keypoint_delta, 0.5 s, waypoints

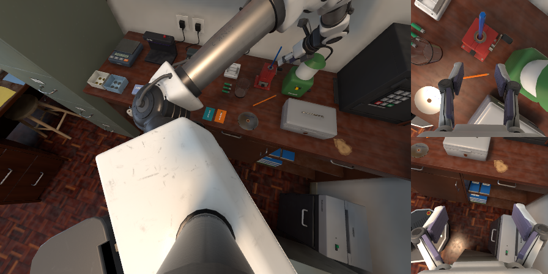R 552 386 -130, 11 63 77, 99 -7 -9, 96. L 387 483 577, -12 90 42, 96 0 27, 50. Camera 707, 0 93 36, 100 0 0

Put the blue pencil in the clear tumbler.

R500500499500500501500500501 L489519539487500496514500504
